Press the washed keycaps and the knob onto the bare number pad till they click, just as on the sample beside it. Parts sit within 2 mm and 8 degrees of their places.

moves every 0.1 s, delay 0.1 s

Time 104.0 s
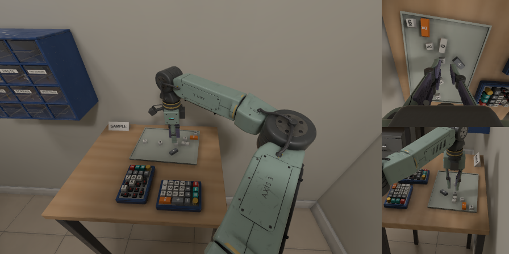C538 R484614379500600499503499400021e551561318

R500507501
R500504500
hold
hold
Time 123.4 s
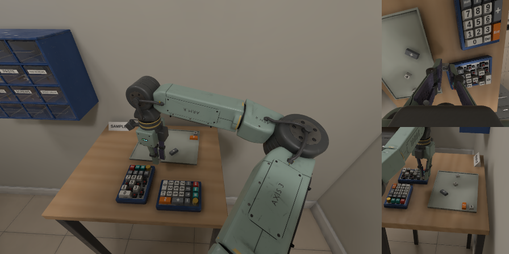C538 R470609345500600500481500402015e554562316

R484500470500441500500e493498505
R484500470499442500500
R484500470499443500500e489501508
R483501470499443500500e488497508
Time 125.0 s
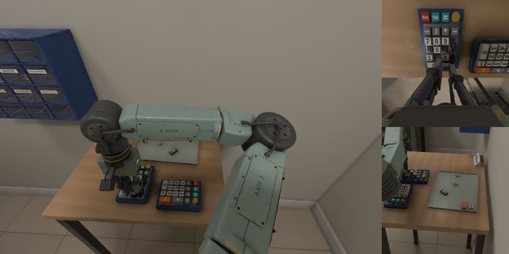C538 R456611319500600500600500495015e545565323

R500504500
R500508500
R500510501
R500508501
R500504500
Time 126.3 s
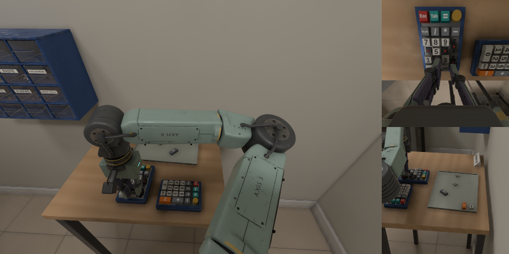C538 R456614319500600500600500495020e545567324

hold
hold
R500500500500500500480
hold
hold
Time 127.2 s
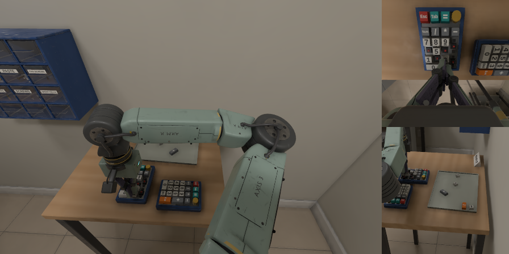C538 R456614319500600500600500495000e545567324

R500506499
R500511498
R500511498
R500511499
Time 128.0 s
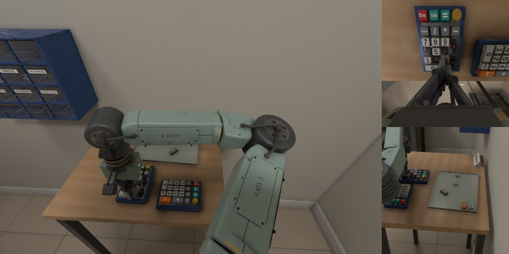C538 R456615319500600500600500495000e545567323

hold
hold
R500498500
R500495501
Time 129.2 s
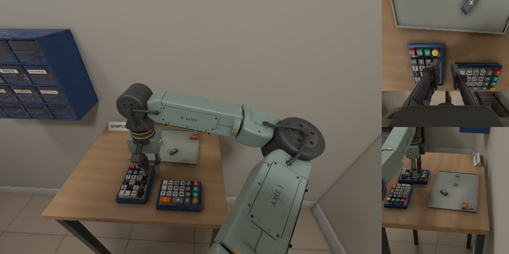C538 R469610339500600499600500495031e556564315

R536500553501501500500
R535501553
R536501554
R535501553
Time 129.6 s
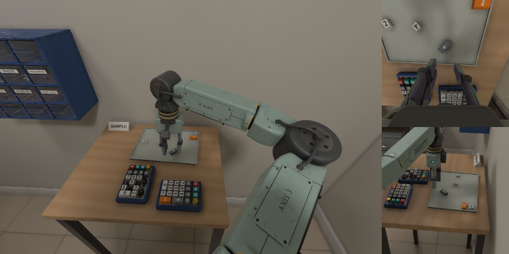C538 R486610364499600499600501494040e559564312

R534504552501501499500
R533508550
R526512540
R517512527
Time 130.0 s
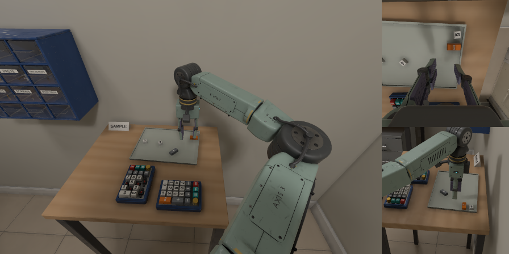C538 R500612384499600499600501493040e556566315

R509512515
R503510506
R499507501
R499504500
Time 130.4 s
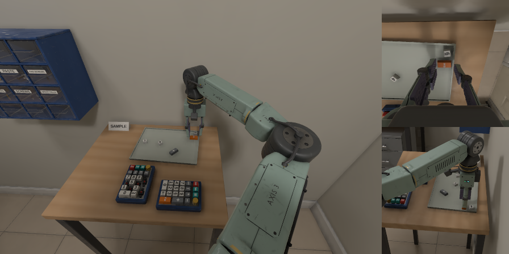C538 R504616390500600499600500493040e555568316

hold
hold
hold
R499506499
R498510499
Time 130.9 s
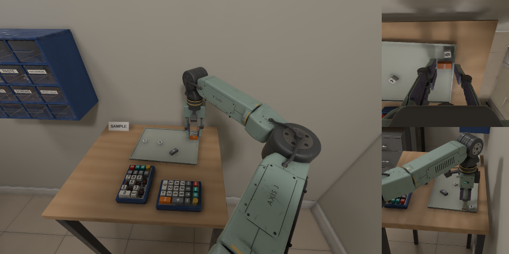C538 R504617390500600500600500493040e556568316

R498509499
R499504500500499500491
hold
hold
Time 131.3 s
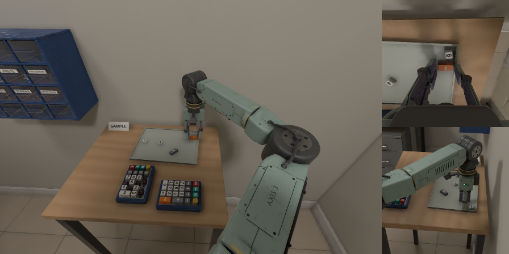C538 R503620389500600500600500494038e556570316

hold
hold
R500500500500500500495
R500499500
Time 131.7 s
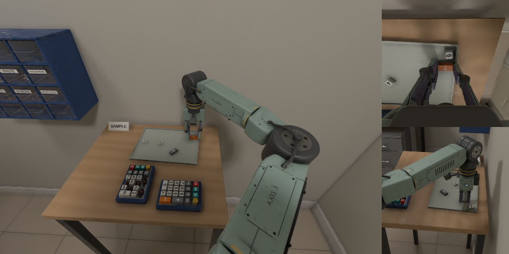C538 R503620389500600500600500494034e556570316

R500494500
R499488499500501500500
R497481494500504500500
R492477487500509500500
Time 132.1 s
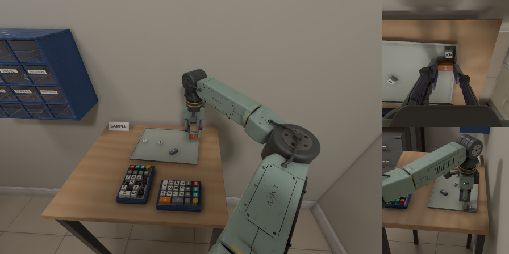C538 R503617389500600500600500493034e556567316

R484479474500517500500
R475483461500525500500
R470492451499531500500
R467497446499535500500
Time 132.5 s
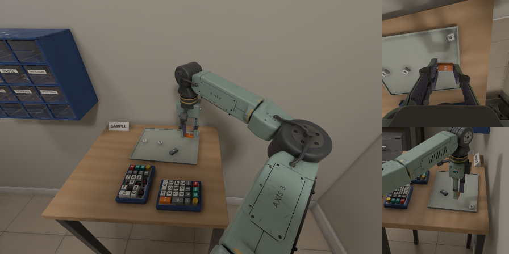C538 R497610379500600501596500471034e558563313

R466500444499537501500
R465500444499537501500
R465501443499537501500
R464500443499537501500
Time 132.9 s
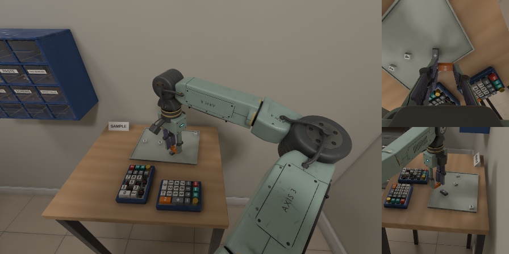C538 R481609354500600501565500424034e559556309

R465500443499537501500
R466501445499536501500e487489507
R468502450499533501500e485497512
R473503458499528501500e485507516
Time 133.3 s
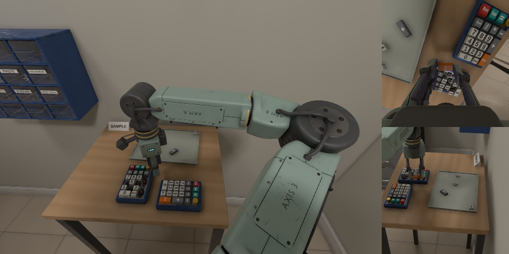C538 R469609334501600501525501403034e556550310

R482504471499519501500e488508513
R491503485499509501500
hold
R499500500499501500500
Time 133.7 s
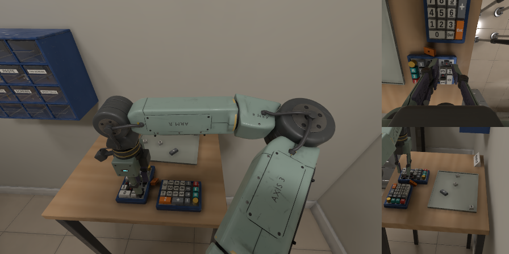C538 R461610321500600501496501400029e551551314

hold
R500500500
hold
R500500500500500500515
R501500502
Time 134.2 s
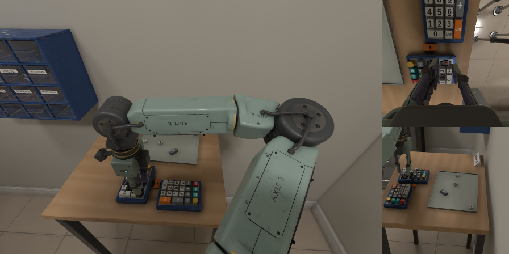C538 R461610321500600500496500400029e551551315

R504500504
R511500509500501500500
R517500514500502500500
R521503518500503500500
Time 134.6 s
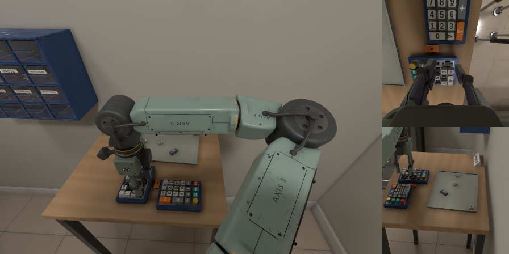C538 R464610324500600500495500400044e555553312

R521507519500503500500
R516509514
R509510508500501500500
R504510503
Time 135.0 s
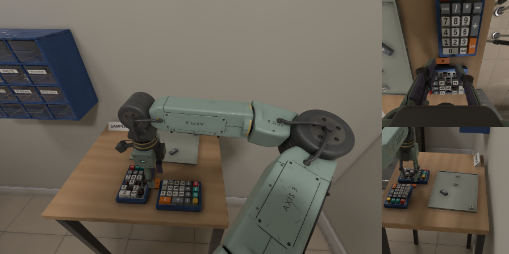C538 R471613330500600500492499400044e560556309

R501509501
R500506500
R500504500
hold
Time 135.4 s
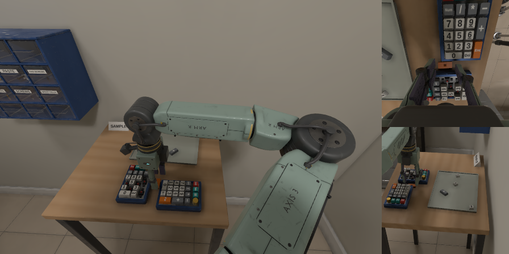C538 R472616331500600500491500400044e560557309

hold
hold
R499503501
R499506501
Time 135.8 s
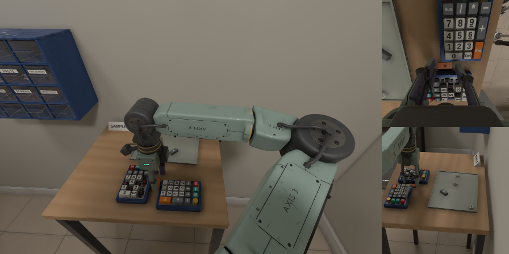C538 R472617331500600500491500400044e560557309

R499510501
R500512500
R500511500
R500507500501500500488
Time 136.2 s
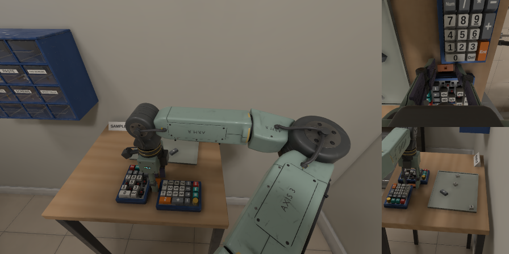C538 R472621331500600500491500400044e560559310

R500503500
R500501500500500500500
hold
hold
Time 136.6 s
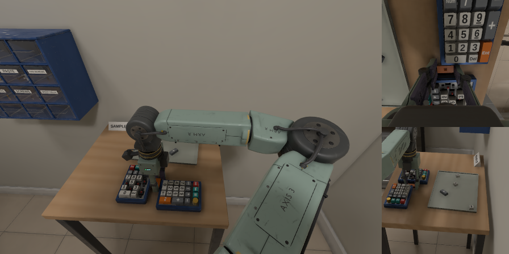C538 R472622331500600500491500400037e560560310

hold
R500500500500500500494
R500498500
R500494500
R501488500
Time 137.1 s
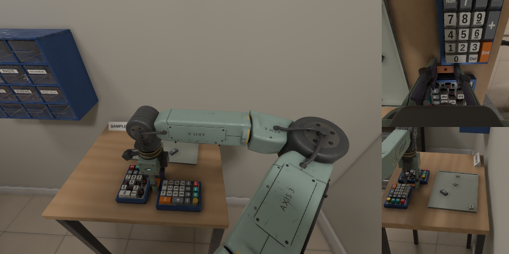C538 R472622331500600500491500400036e560559310

R501483501
R501480506
R502480514
R505486529
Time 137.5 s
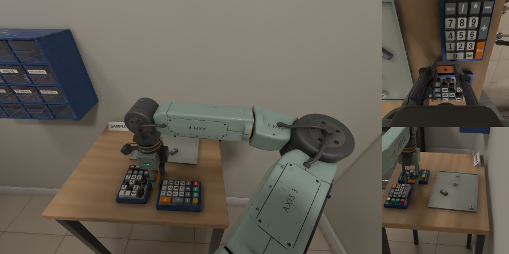C538 R472614333500600500491500400036e560556309

R508492543
R511497554
R512499558
R511500561
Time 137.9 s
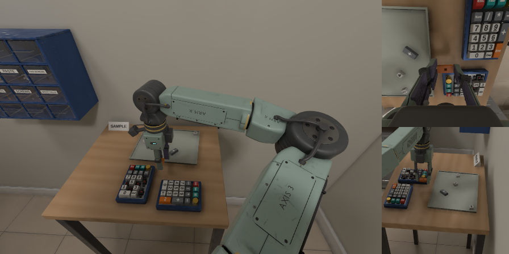C538 R476611351500600499491499400036e556557313

R512501562
R511506559
R511510554
R508514542
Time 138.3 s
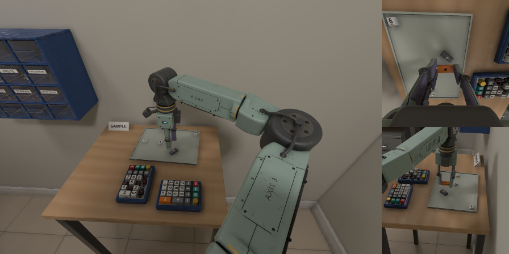C538 R480612375500600499491499400036e549561320

R505515527
R502515513
R501512505
R500509501
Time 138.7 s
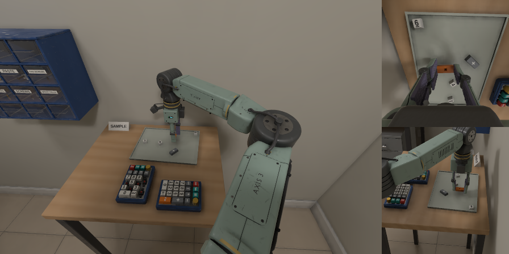C538 R482618385500600500491500400036e547563322

R500506500
R500504500
R500503500500500500510
R500502500500500500508
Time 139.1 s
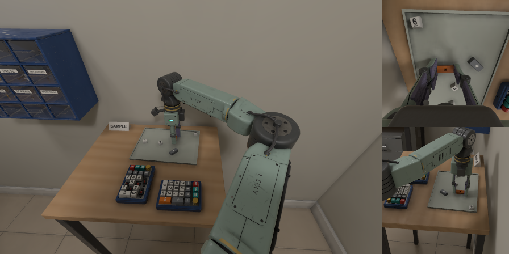C538 R482621385500600500491500400036e547565322

hold
hold
R500499500500500499500
R498498500500500496500
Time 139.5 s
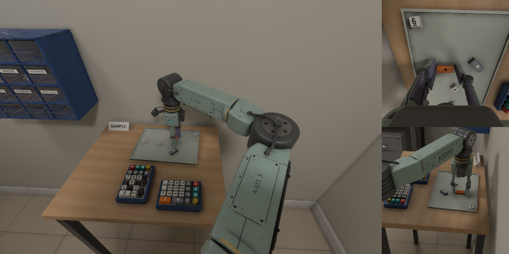C538 R482621385500600500491500400044e547565322

R495497500499500491500
R493498500499500487500
R492499501499500485500
R493499501499500487500
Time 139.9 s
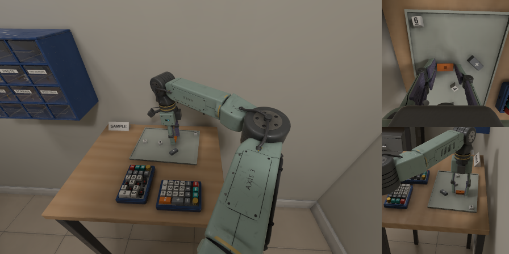C538 R481620385511599499491500400044e541562325

R495499500499500490500
R498500500500500494500
R499500500
hold
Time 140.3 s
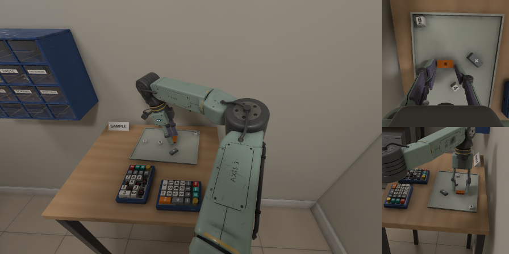C538 R479620386526597498491500400044e532559328

hold
R500501500499499500500
R501502500499499500488
R501502500500499500500
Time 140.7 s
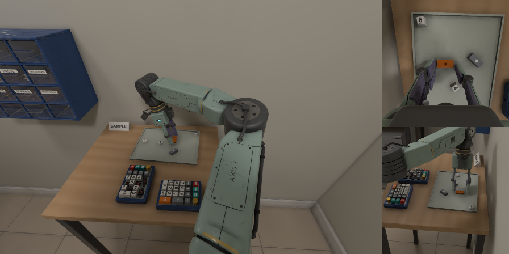C538 R479620386526597498492500400044e532559329

hold
hold
hold
R500500500500500500494
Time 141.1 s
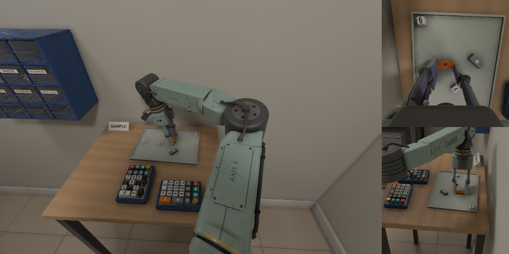C538 R479621386526597498493500400036e532559328

hold
R500496500
R500492500500500501500
R500487500500501503500
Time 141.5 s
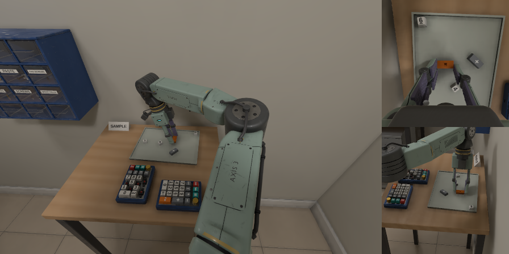C538 R479620386526597498493500400036e532559328

R501485500500502507500
R503485501501503514500
R504489501502504521500
R505495502503506526500
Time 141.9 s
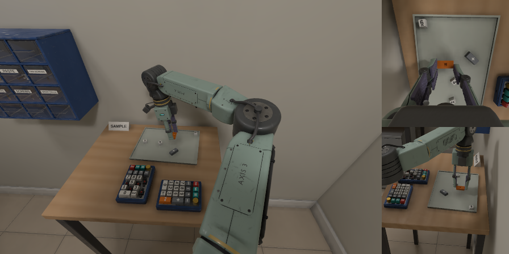C538 R480613386507600499489500401036e541559324

R505499502504507528500
R505500502505507530500
R505499502506506530500
R506499502506506529500
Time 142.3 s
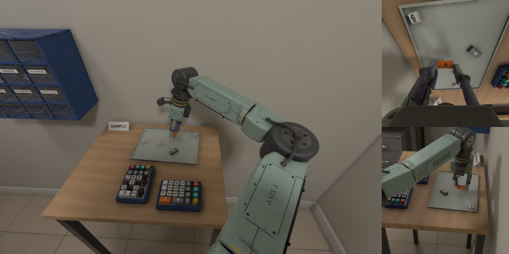C538 R482613387467594507479500402036e559572314

R506500503507507529500
R506502503507507529500
R505505503507506527500e518560469
R504508502506504521500
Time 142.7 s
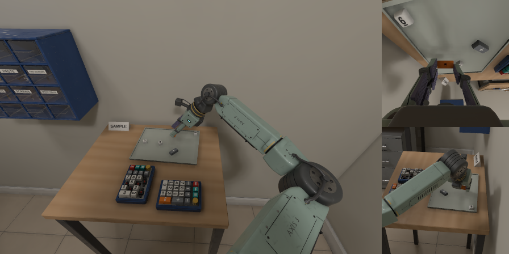C538 R484613388438576519471500404036e568588304

R503510501505503515500
R501509501503502508500
R501509500
R500506500
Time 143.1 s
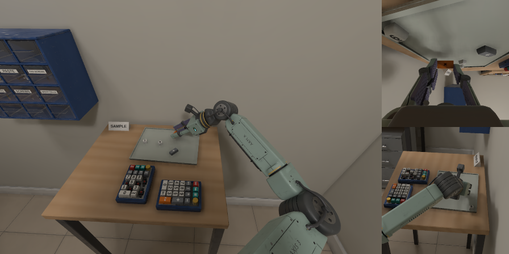C538 R485617388425561526467500406036e571605296

R500505500
R500505500
R500505500
R500503500
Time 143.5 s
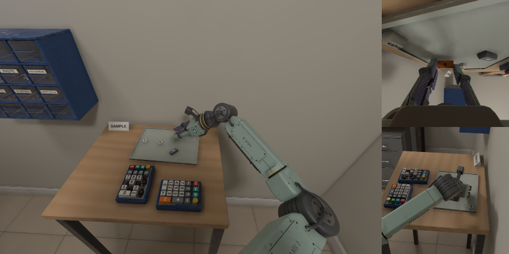C538 R485619388425562526467500406036e571606295

R500501500500500500510
R500500500500500500508
hold
hold
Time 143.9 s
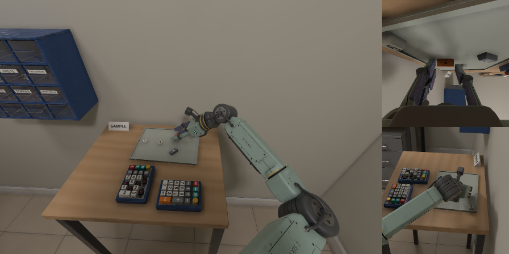C538 R485619388425562526467500406044e571606295

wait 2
R500498500
R500495500
R500491500499500497500
R499489500498500494500
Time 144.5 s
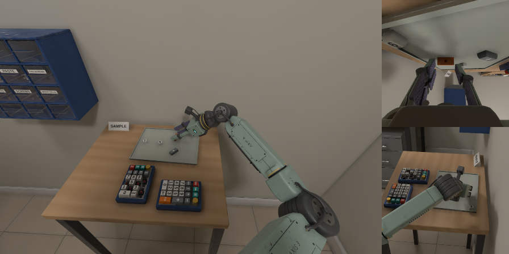C538 R485618388426563525467500406044e571604296

R498490501496500487500
R496494501493500481500
R496497501492500476500
R496500501491500474500
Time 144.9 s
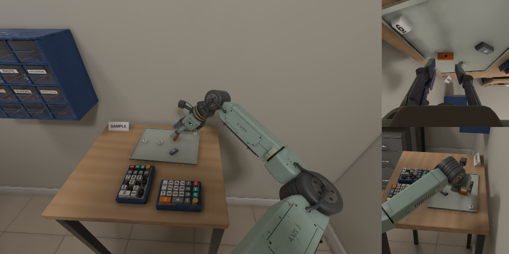C538 R484615389444580519467500406044e568588305

R496501501491500473500
R496501501491500473500
R497501502491500474500
R497500502491500475500
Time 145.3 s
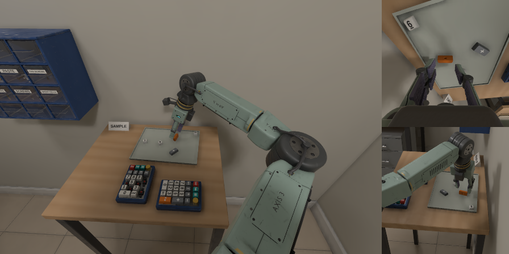C538 R482615389474596509467500406044e559572314

R497500501493500480500
R498499500496500486500
R499500500498500492500
hold
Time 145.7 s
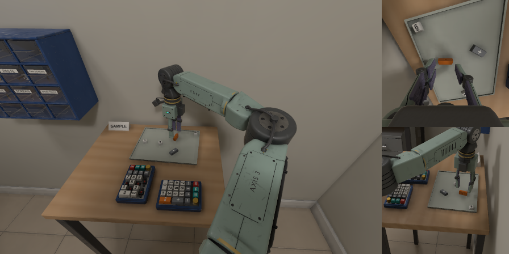C538 R481615389500600500467500406044e543561323

hold
hold
hold
R499501500495500488500
R498502500491500475500
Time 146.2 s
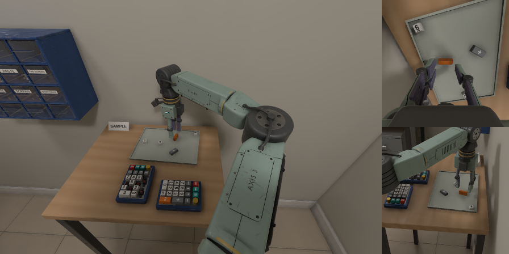C538 R481615390506600498467499406044e540560325

R496506501489499468500
R497509501490499468500e431492520
R499510500494499479500e454495511
R499508500
